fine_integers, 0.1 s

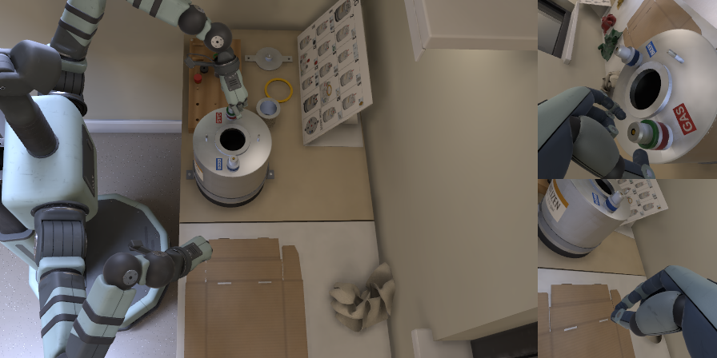R 360 -264 1048, 0 0 -100, 83 56 0, 0, tips 13 37 104, 14 46 105, 5 37 57, -8 35 50. L 499 132 1029, 13 3 -99, -25 97 0, 27, tips 12 -12 91, 13 -66 92, 5 -37 58, -8 -34 53. Base. Camera 372 -599 2264, 14 38 -91, 99 -14 9
36012,-26433,104759,14655,27762,-3,0,1266,3681,10385,1364,4634,10474,539,3724,5701,-826,3525,5011,49857,13153,102930,-3761,29876,199,2733,1240,-1180,9113,1325,-6619,9202,497,-3729,5815,-844,-3370,5268,0,0,0

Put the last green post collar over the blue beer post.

36010,-26429,104761,14654,27759,-10,44,1259,3918,10303,1382,4365,10381,537,3724,5711,-823,3526,4965,49883,13111,104175,-3735,29866,191,2879,1212,-1108,9111,1263,-6741,9109,497,-3713,6099,-848,-3363,5436,-12,-18,-2
